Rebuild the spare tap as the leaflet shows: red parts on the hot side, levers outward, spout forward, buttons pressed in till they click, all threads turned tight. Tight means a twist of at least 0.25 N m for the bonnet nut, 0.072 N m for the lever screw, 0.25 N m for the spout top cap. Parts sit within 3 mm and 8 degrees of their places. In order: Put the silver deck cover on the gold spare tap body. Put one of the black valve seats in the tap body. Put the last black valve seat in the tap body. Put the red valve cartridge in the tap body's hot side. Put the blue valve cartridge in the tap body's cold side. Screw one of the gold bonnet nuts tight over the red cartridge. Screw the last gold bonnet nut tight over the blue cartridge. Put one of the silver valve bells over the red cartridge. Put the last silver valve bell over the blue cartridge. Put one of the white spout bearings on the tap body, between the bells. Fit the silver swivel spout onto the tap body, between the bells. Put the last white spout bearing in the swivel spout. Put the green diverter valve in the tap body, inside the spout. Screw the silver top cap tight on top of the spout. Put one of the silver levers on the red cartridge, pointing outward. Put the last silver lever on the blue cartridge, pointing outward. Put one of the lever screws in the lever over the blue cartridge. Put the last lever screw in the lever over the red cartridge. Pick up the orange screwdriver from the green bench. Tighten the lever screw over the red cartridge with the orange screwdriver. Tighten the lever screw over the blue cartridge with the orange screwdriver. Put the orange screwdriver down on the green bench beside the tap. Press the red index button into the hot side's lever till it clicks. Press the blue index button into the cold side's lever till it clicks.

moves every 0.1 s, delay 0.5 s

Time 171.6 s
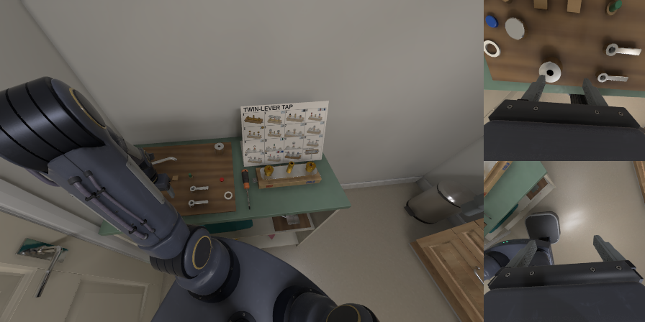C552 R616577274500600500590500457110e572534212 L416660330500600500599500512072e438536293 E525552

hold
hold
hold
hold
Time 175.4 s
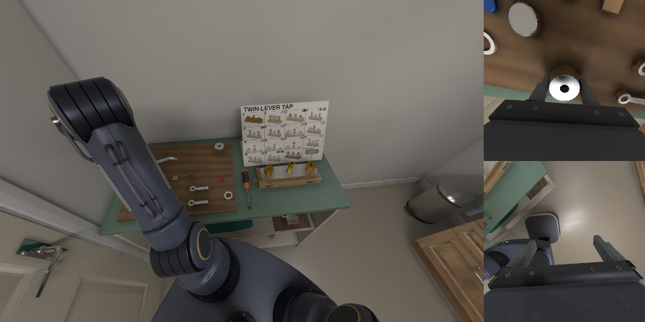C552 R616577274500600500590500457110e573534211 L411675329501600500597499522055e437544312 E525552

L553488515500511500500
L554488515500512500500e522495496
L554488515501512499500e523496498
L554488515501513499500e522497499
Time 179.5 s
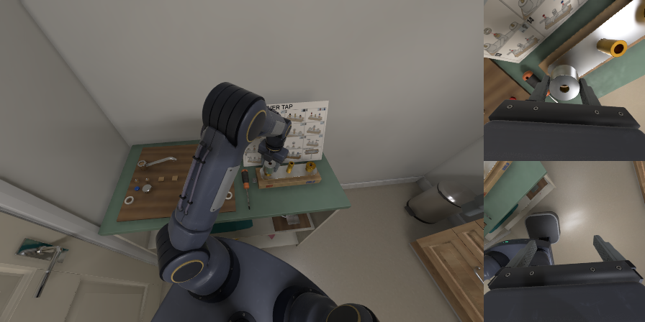C552 R616577274500600500590500457110e572534211 L530655364499600500581501441055e496548313 E525552

L499505500
L499505500
L499505500
L499505499
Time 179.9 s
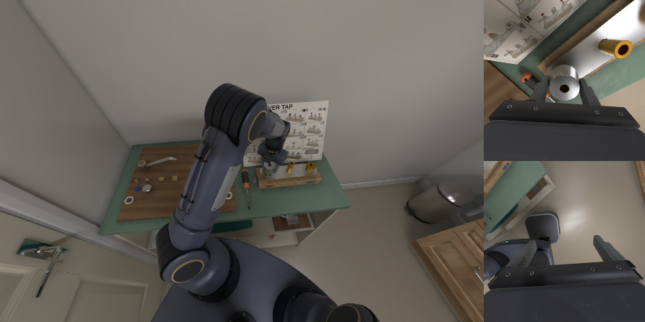C552 R616577274500600500590500457110e572534211 L529658364499600500581500441055e496549314 E525552

L499505499
L499504499
L499505499
L499505499e505503500
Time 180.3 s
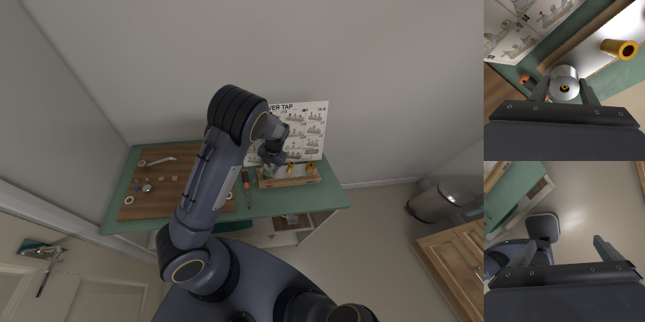C552 R616577274500600500590500457110e572534211 L529660364499600500581501441055e497550315 E525552

L499503499
L499499499
hold
L499499500
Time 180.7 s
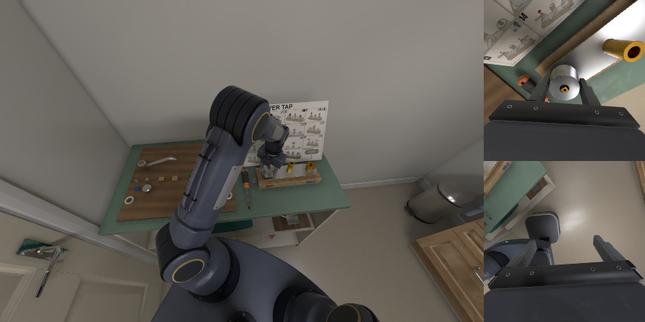C552 R616577274500600500590500457110e572534211 L529663364499600500581501441055e498551316 E525552

hold
hold
hold
L499499499500500500512
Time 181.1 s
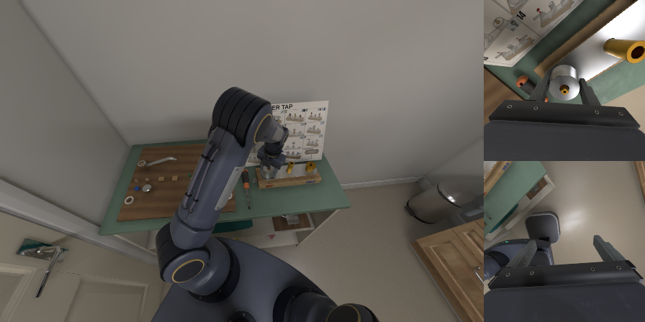C552 R616577274500600500590500457110e572534211 L529664364499600500581500441055e499551316 E525552

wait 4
L499500500
hold
L499494500
L499486499
L499478499
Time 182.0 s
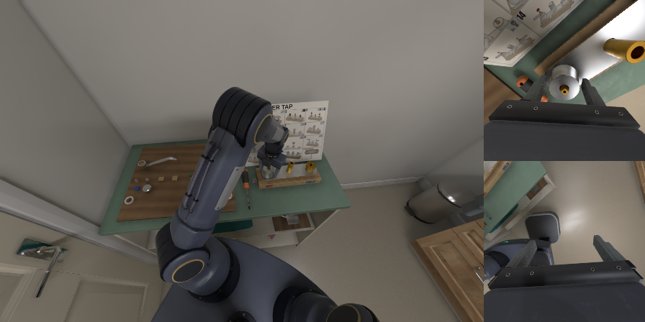C552 R616577274500600500590500457110e572534211 L529664364499600500581501441067e499551316 E525552

L499474499
L493476501500499500500
L483483504500497500505
L469490509500495500500
L457496513500493500500
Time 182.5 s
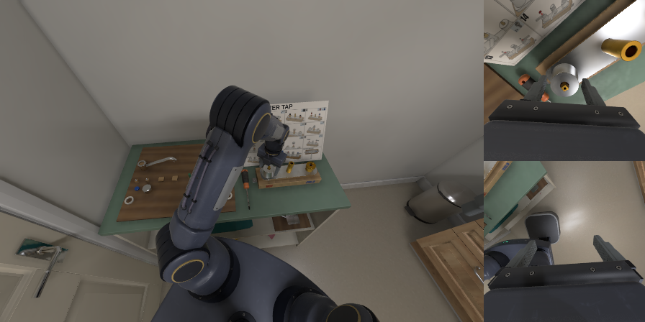C552 R616577274500600500590500457110e572534211 L529660364499600500581501441067e498550315 E525552

L451499514500491500500
L448501515500489500500
L451502517500488500500
L453502521500488500500
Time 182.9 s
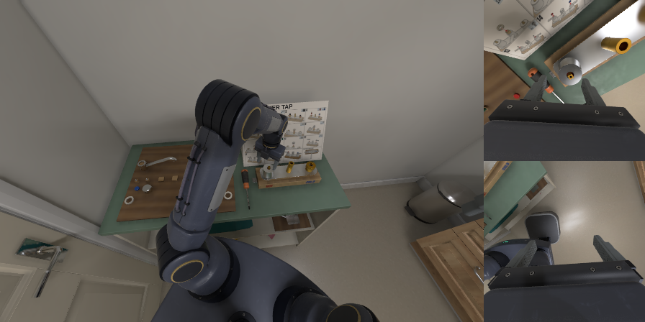C552 R616577274500600500590500457110e572534211 L525652365499600500583501444067e493546312 E525552

L454502526500488500500
L458502530501488500500
L461503534501488500500
L465503538500488500500
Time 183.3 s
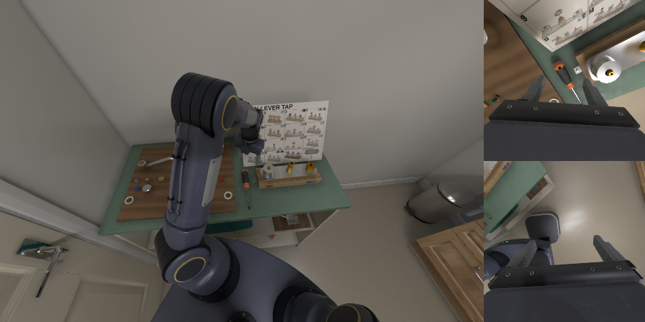C552 R616577274500600500590500457110e572534211 L504652372500600500590500456072e483544314 E525552

L469504542500489500500
L473506542501490500500
L477512537501491500500
L482520531501492500500
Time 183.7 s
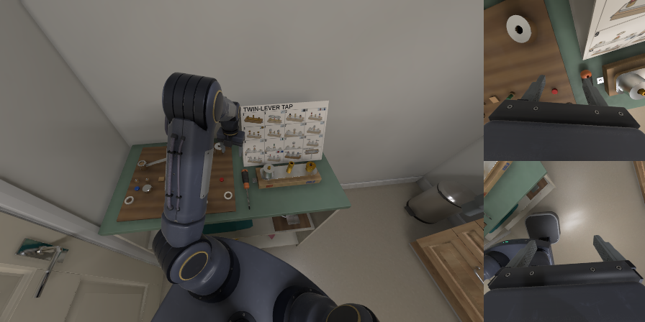C552 R616577274500600500590500457110e572534211 L485653384500600500596500473072e477546321 E525552

L489523519500495500500
L495520507500498500500
L499513501501499500500
L500507499e505504502
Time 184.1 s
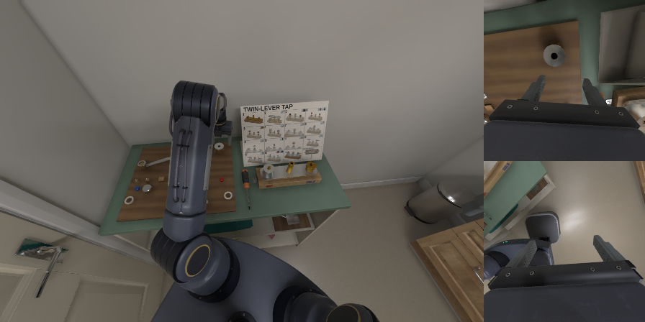C552 R616577274500600500590500457110e572534211 L473655402500600500599500489072e474555332 E525552

hold
hold
hold
hold
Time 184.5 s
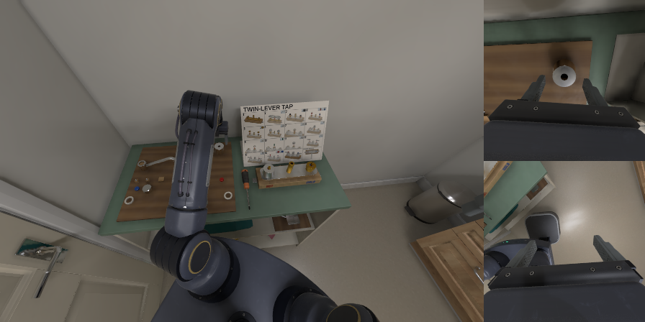C552 R616577274500600500590500457110e572534211 L469665409500600499600500495072e473566341 E525552

hold
hold
L501499499
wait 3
L499505499
L498511499
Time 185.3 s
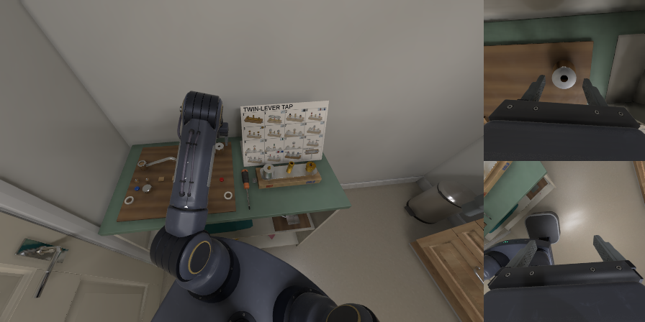C552 R616577274500600500590500457110e572534211 L469666409500600500600500496072e474567342 E525552

L498516499
L499517499
L500515499
L499512499
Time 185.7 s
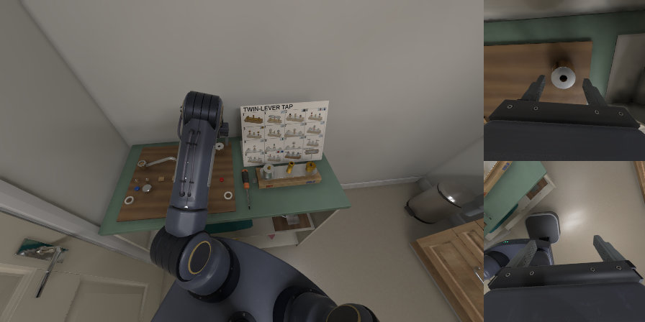C552 R616577274500600500590500457110e572534211 L469666409500600500600500496072e474567341 E525552

L499507499
hold
hold
L500499499500500500460
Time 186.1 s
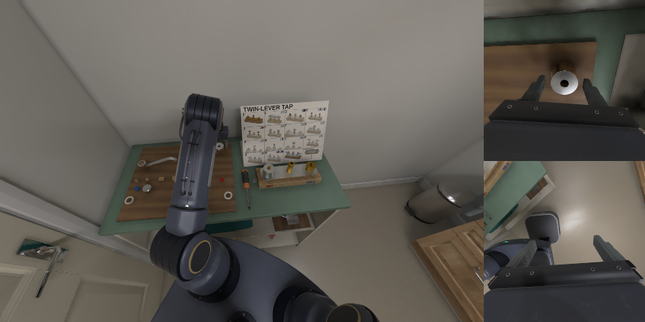C552 R616577274500600500590500457110e572534211 L468672409500600500600500496072e474570344 E525552

L500499499500500500460
L500499499500500500460
hold
L500499499500500500460
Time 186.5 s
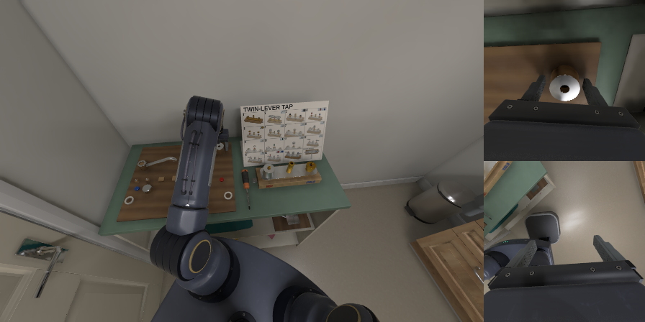C552 R616577274500600500590500457110e572534211 L468676409500600500600500496072e474572345 E525552

L499499499500500500460
L499499499500500500490
L500499499500500500490
L500499500500500500490
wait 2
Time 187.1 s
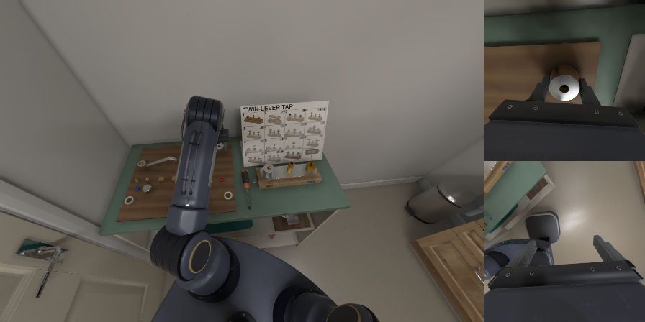C552 R616577274500600500590500457110e572534211 L468676409500600500600500496054e474572345 E525552

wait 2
L500491498
L501481497500502500500
L505469490500504500500
L509462481500505500500
L517464470500507500500
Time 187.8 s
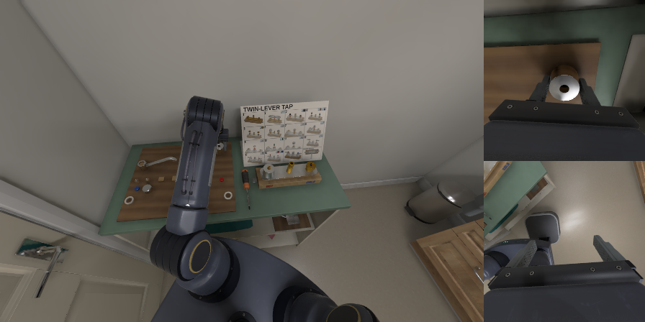C552 R616577274500600500590500457110e572534211 L468676409500600500600500496054e474572345 E525552

L523474461500508500500
L528483457500509500500
L531488457499509500500
L537491462499510500500
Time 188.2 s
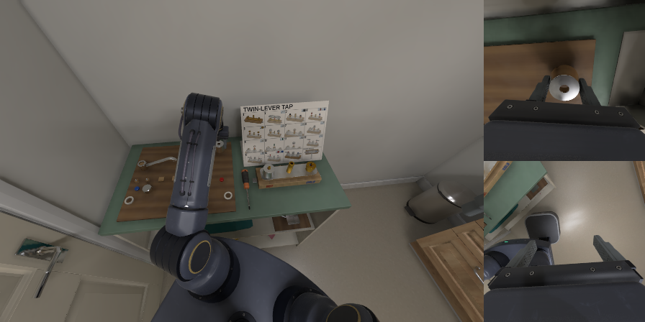C552 R616577274500600500590500457110e572534211 L469669407500600500600500493054e474567341 E525552

L543491468500511500500e516487478
L547491475500510500500
L551491480499510500500
L552491485499511500500
